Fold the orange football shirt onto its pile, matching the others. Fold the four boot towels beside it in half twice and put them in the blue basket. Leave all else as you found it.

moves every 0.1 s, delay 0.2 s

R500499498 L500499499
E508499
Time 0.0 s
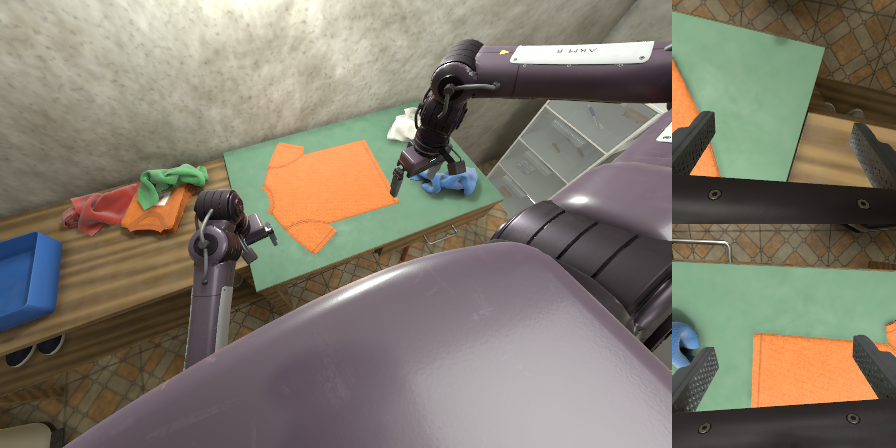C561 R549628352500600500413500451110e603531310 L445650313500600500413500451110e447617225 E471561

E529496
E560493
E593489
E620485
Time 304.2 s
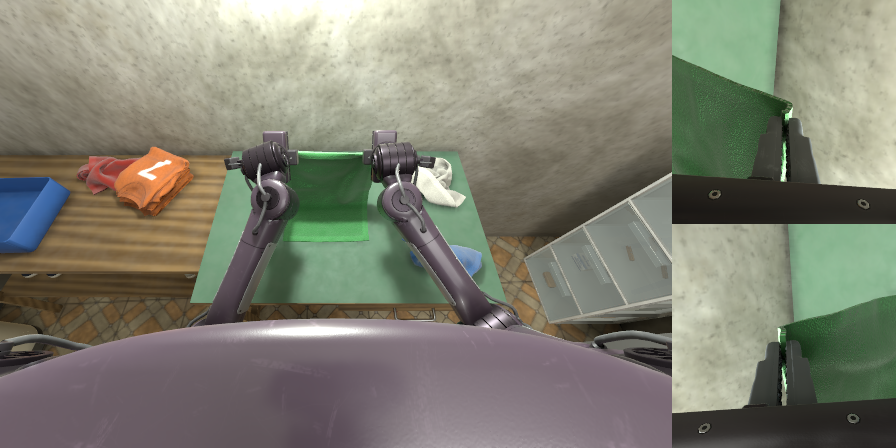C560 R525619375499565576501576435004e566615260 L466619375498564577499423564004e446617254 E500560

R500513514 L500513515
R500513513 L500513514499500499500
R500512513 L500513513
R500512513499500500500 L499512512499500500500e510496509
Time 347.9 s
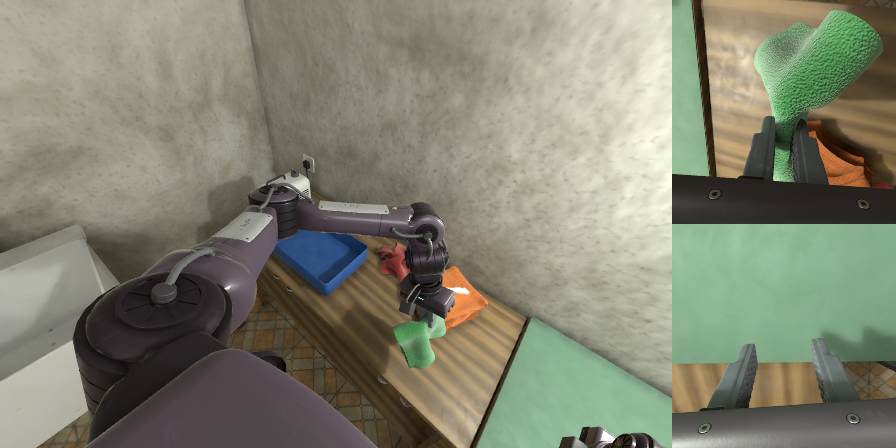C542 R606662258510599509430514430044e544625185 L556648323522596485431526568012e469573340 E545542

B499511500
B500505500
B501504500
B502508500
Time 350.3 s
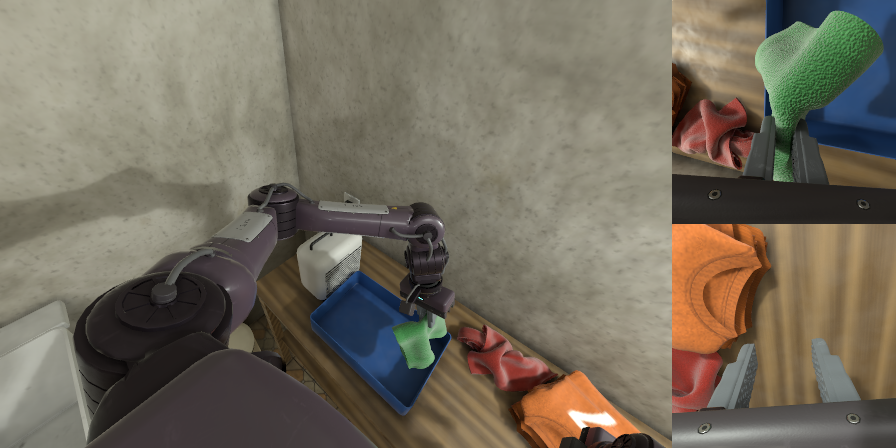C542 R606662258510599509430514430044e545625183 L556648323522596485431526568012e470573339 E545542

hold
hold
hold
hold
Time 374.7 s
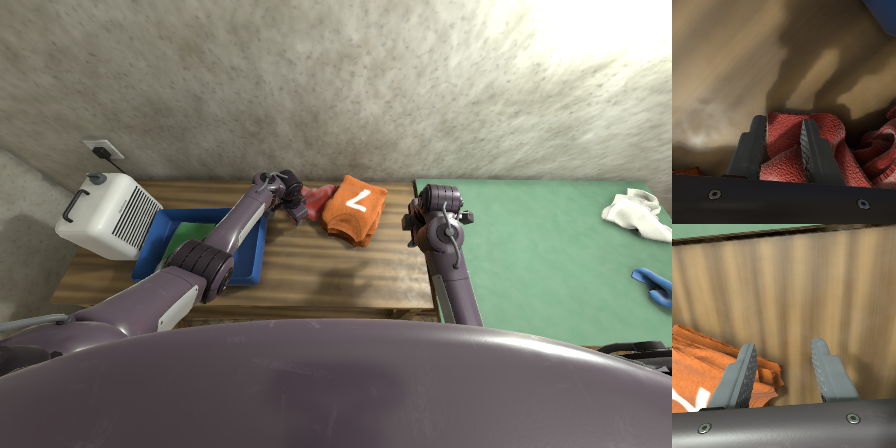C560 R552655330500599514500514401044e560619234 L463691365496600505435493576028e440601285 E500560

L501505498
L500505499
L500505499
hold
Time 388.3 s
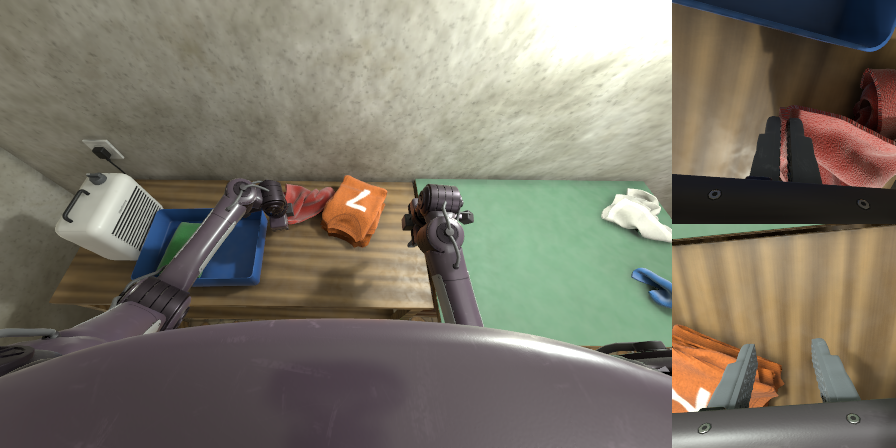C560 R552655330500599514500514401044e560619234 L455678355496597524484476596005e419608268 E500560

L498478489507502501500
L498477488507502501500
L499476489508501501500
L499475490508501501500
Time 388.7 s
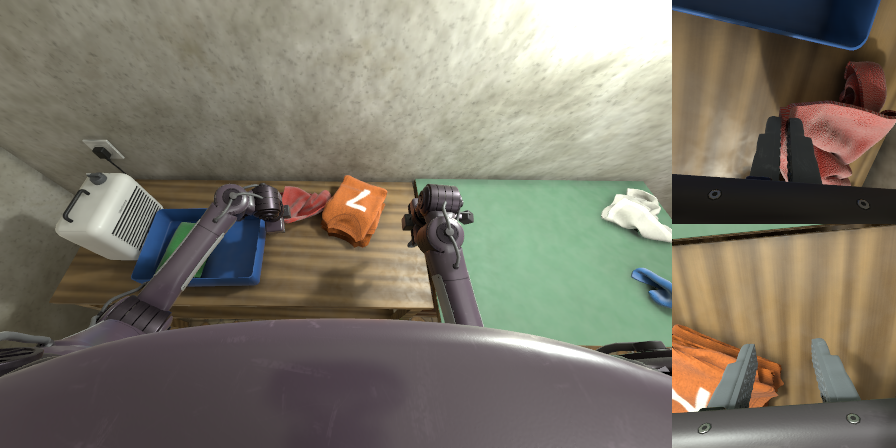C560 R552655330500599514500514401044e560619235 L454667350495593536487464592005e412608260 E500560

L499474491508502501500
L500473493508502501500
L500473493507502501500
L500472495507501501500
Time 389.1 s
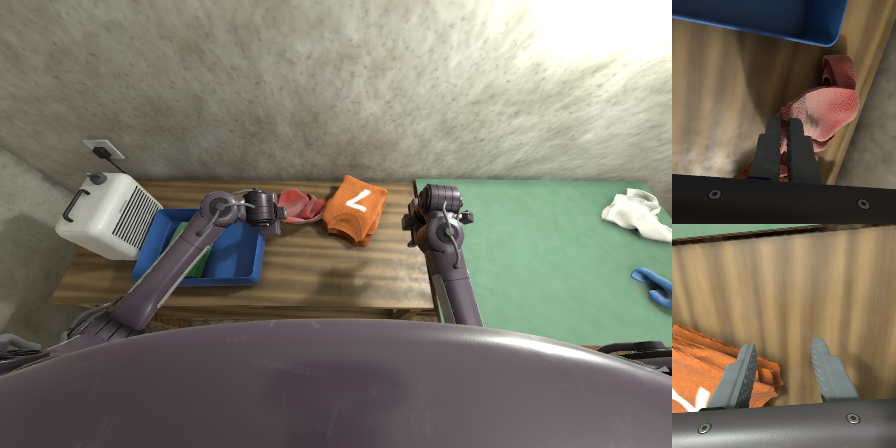C560 R552655331500599514500514401044e560619235 L454657347495589546490454588005e405606254 E500560

L500471495508501501500
L500469496508501501500
L500469496507502501500
L500469497507502500500
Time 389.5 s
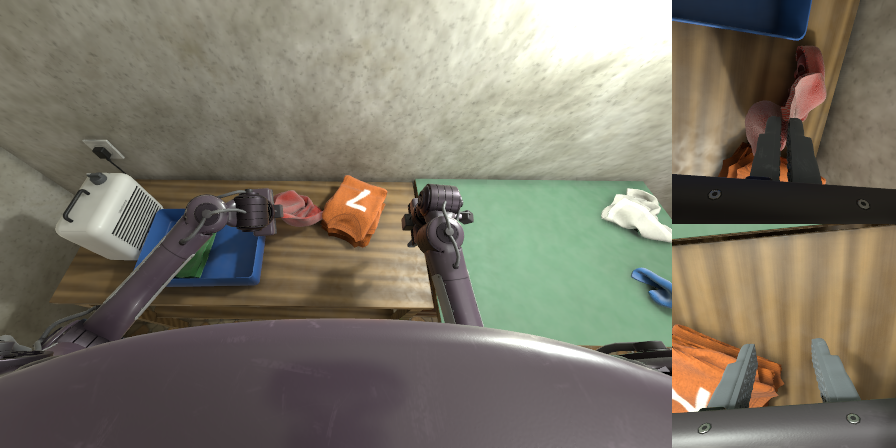C560 R552655331500599514500514401044e560619235 L454643345494582557492443582005e400604251 E500560

L501469497507502500500
L501468498508501501500
L500469498508501501500
L500469499507501501500
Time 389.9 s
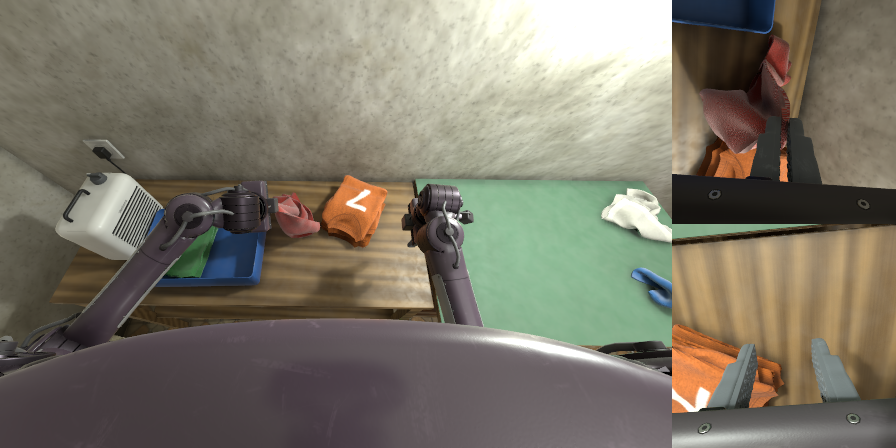C560 R552655331500599514500514401044e560619235 L454629344495575566495434575005e397602249 E500560

L501469500506501500500
L502470501505501500500
L502470501504501500500
L502470501504501500495
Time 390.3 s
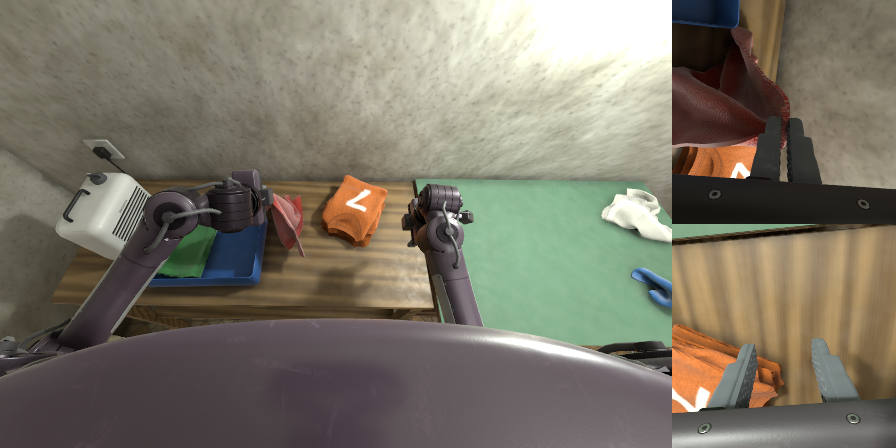C560 R552655331501599514500514401044e560619235 L454616345496569572496428569005e401605248 E500560

L502470501504501501500
L501471502504500501500
L501471502504500500500e544511502
L501471503504500500500e538506504
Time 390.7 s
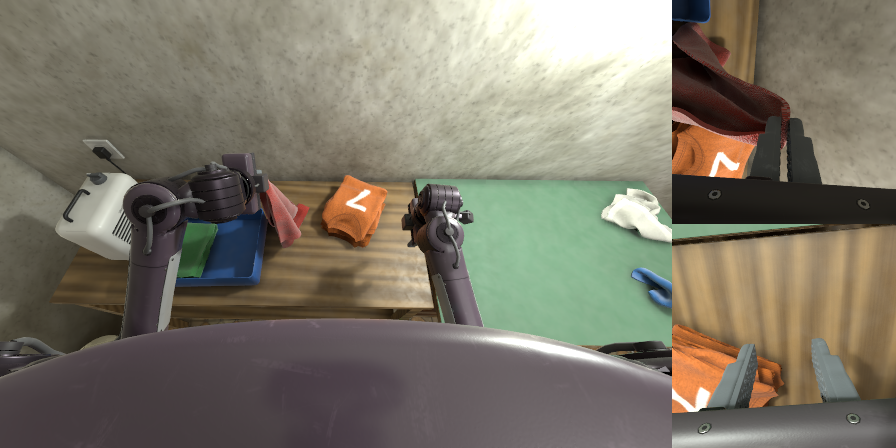C560 R552655331500599514500514401044e560619235 L454605346497566575497424565004e426616247 E500560

L501472503504501500500e535503509
L501472503505501501500e531500513
L501473503504501500500e527498514
L501474503504501500500e523496514
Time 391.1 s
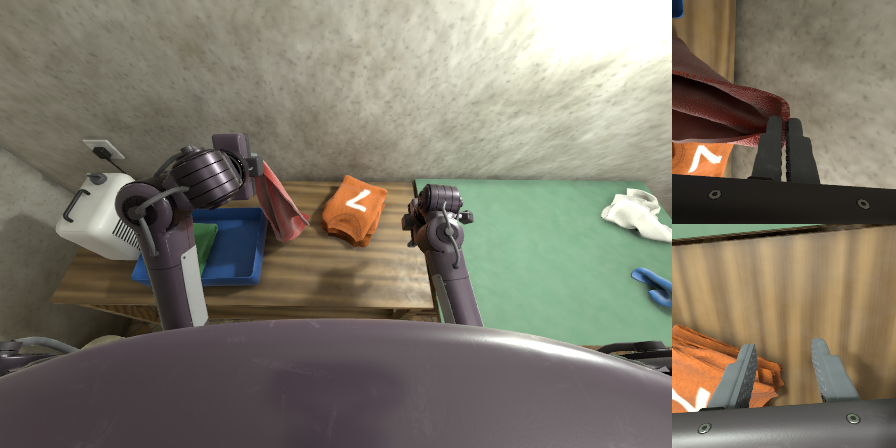C560 R552655331500599514500514401044e560619235 L454593348498561579498421561004e444618250 E500560

L501475503504500500500e518495516
L501476504504500500500e514495516
L501477504504501500500e507495514
L501478504504501500500e499496512
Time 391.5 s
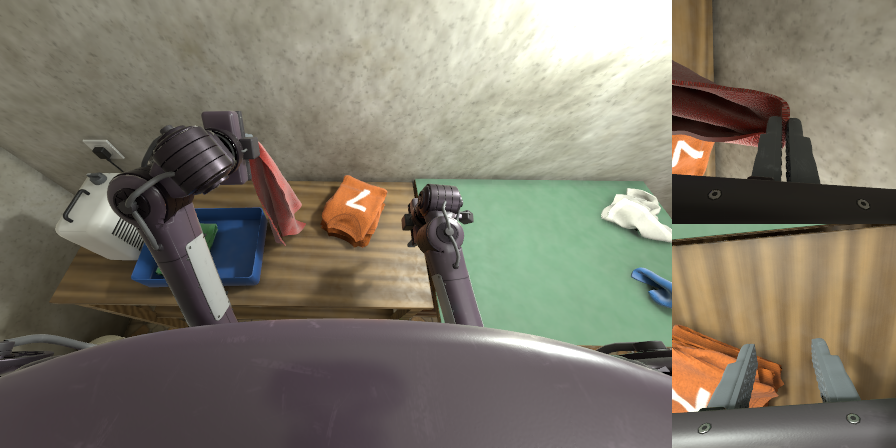C560 R552655331500599514500514401044e560619235 L455582350498557582498418557004e454616256 E500560

L501479504e494497512
L500480504503500500500e493498512
L500481504504500500500e491498511
L501482504503501500500e491498510
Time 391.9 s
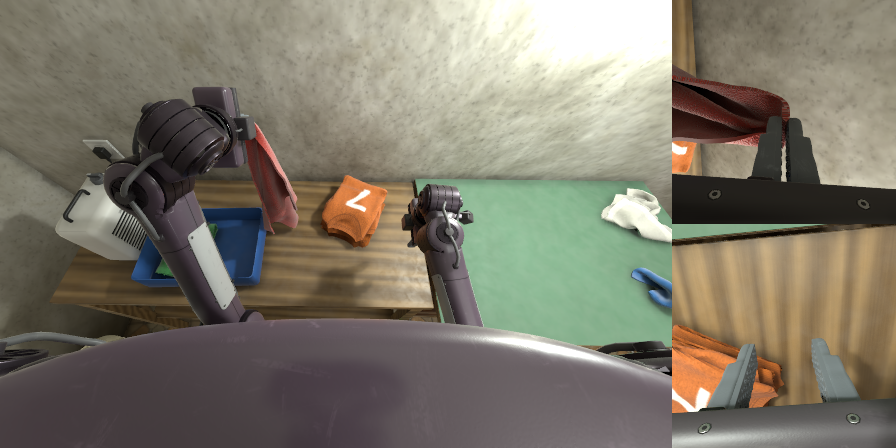C560 R552655331500599514500514401044e560619235 L456574352499554584499416554004e455614260 E500560

L501484504503501501500e495497511
L501486503e499496510
L500491501502500500500e499497506
Le498500502
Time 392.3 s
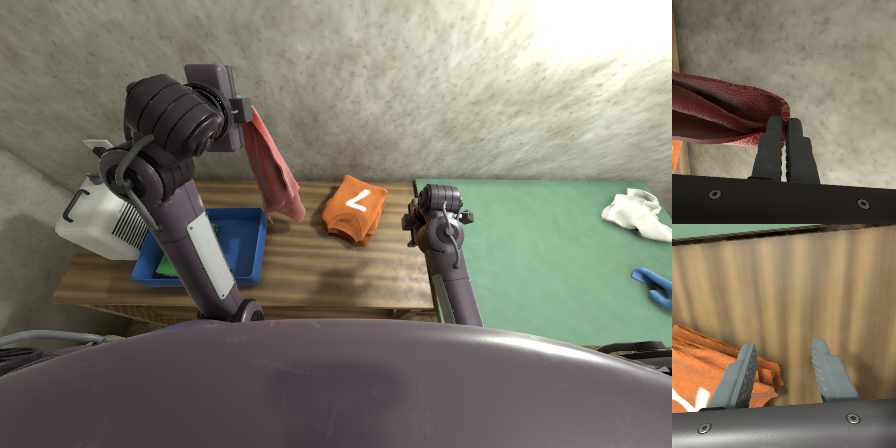C560 R552655331500599514500514401044e560619235 L456567354500551586500414551003e454613265 E500560

hold
hold
hold
hold
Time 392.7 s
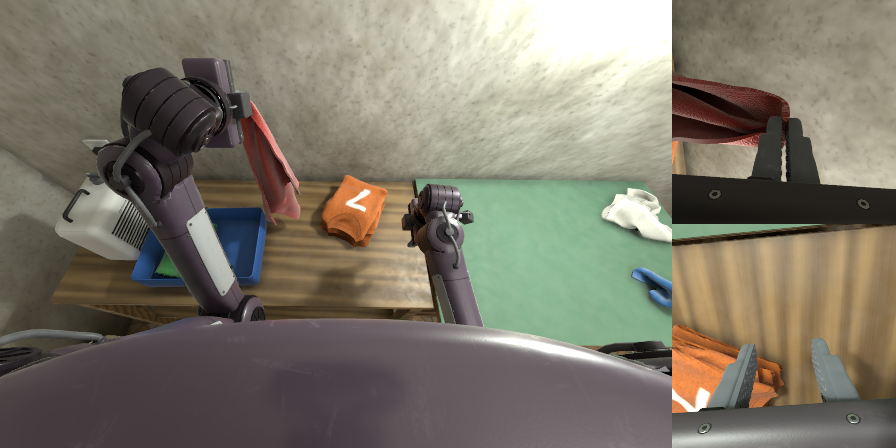C560 R552655330500599514500514401044e560619235 L456566354499550586500414550003e454612265 E500560

hold
hold
hold
hold
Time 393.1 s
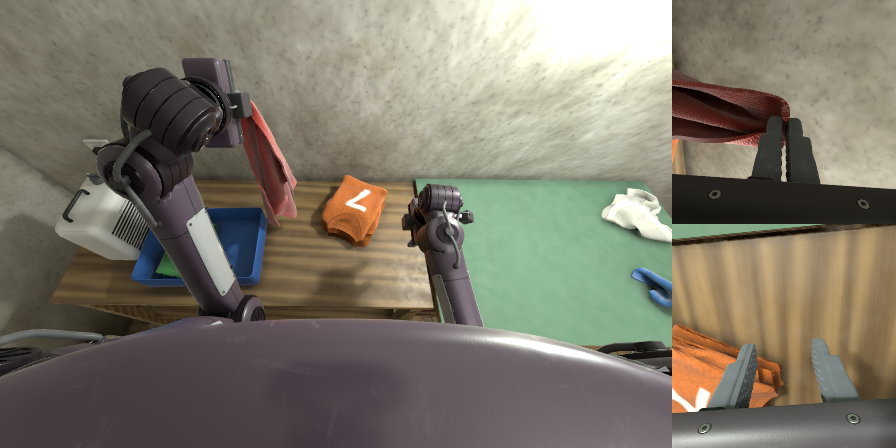C560 R552655330500599514500514401044e560619235 L456566354499550586500414550003e454613265 E500560

hold
hold
hold
hold
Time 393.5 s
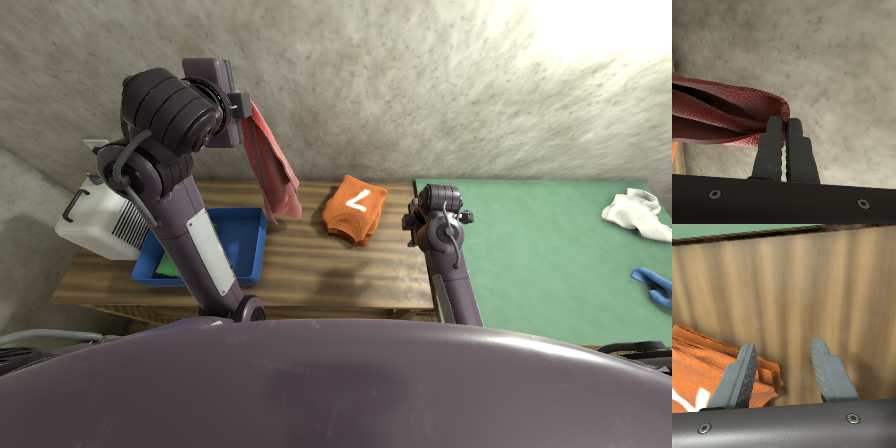C560 R552655331500599514500514401044e560619235 L456566354499550586500414550003e454613265 E500560

hold
hold
hold
hold
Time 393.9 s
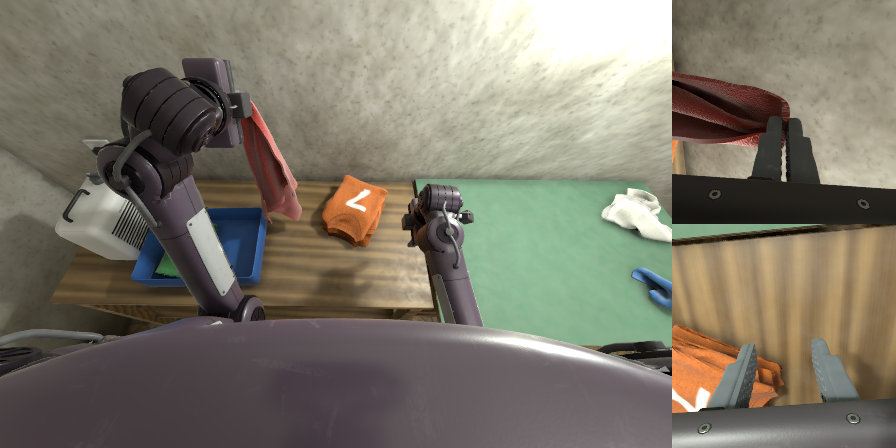C560 R552655330500599514500514401044e560619235 L456566354499550586500414550003e454613265 E500560

hold
hold
hold
hold
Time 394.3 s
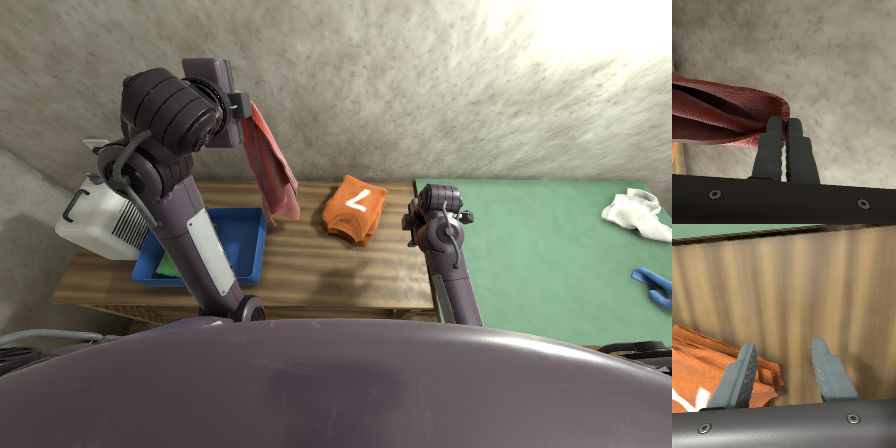C560 R552655330500599514500514401044e560619235 L456566354499550586500414550003e454613265 E500560

hold
hold
hold
hold
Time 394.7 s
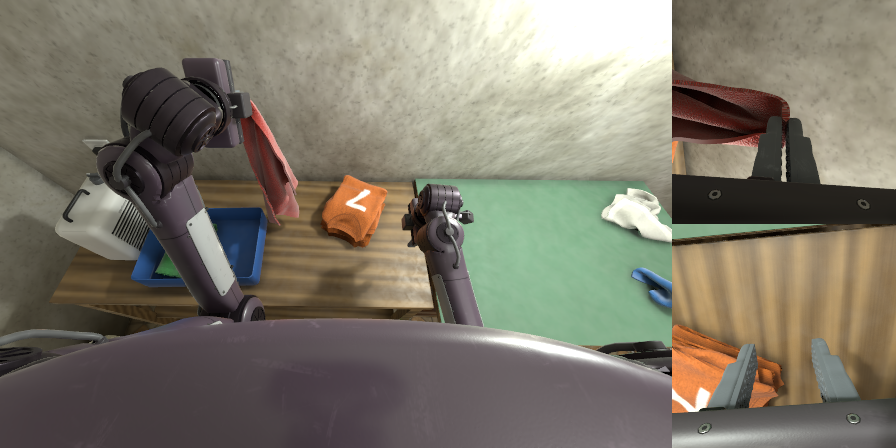C560 R552655330500599514500514401044e560619235 L456566354499550586500414550003e454613265 E500560

hold
hold
hold
hold
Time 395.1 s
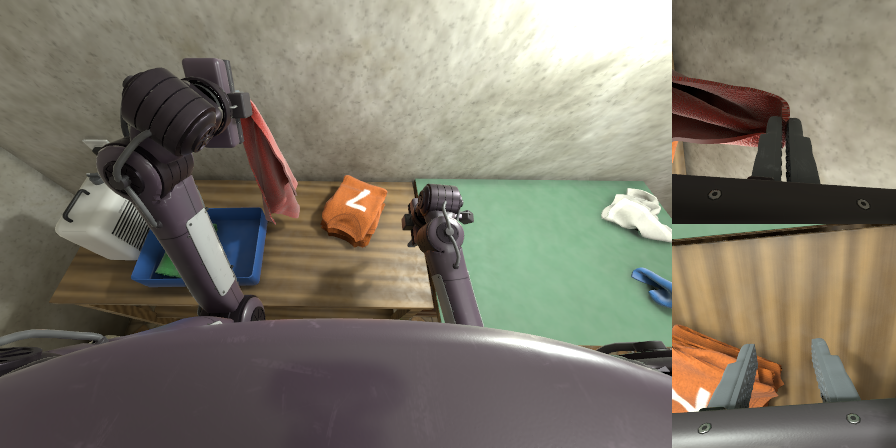C560 R552655330500599514500514401044e560619235 L456566354499550586500414550003e454613265 E500560

hold
hold
hold
hold
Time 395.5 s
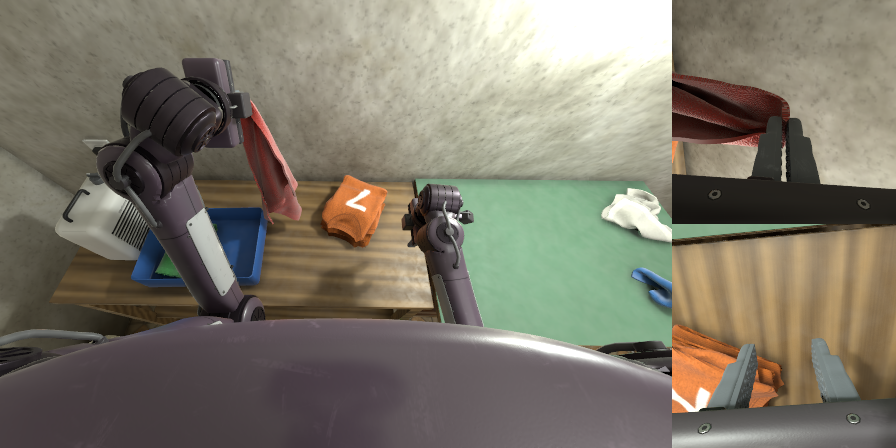C560 R552655330500599514500514401044e560619235 L456566354499550586500414550003e454613265 E500560

hold
hold
hold
hold
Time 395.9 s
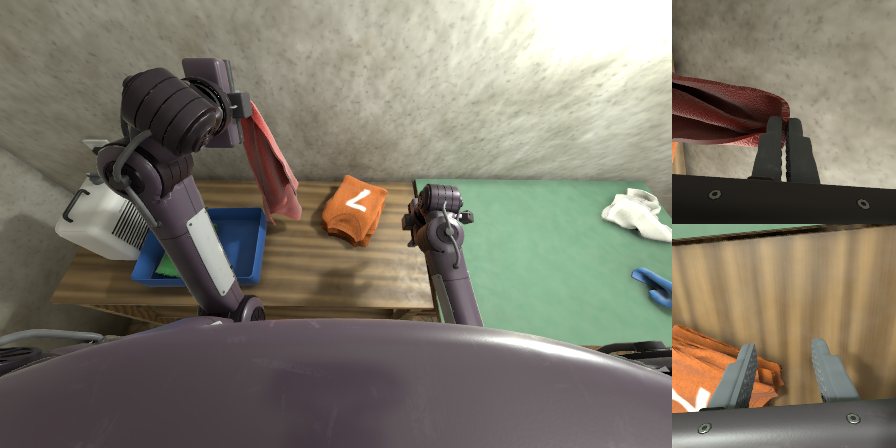C560 R552655330500599514500514401044e560619235 L456566354499550586500414550003e454613265 E500560

hold
hold
hold
hold
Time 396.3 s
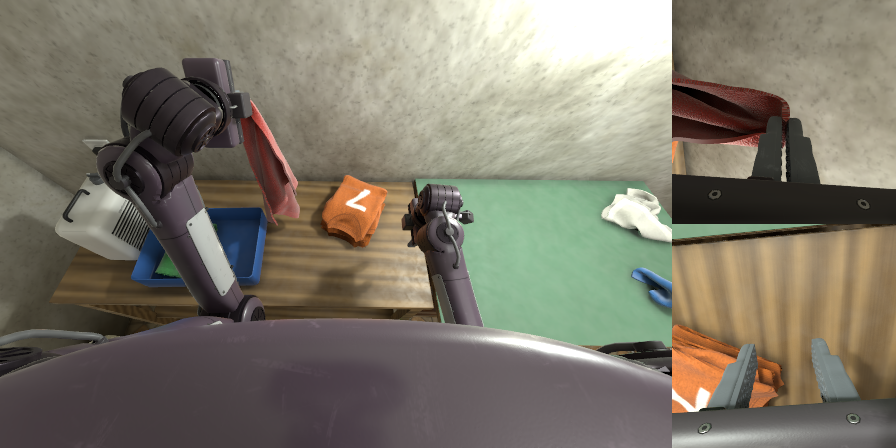C560 R552655330500599514500514401044e560619235 L456566354499550586500414550003e454613265 E500560

hold
R497496500502502501500 L500497499
R494494500504504502500 L500495499501500500500e495499503
R491492500505506502500 L500494499e493499503
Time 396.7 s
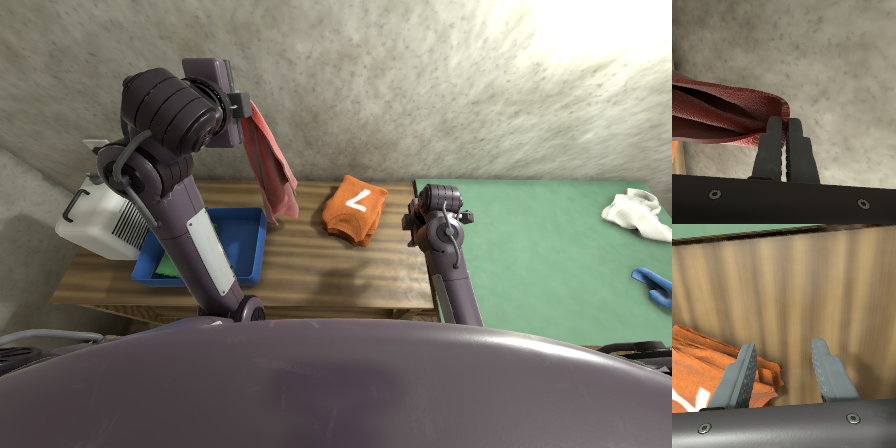C560 R551655331500599515499515401044e560619234 L456566355499550586500414550003e454612265 E500560

R490491501506506502500 L500493499e494499504
R491491502506506502500 L501493499e497498505
R490491502507507503500 L501493500501500500500e499498506
R489490502507508503500 L501492500e500497506
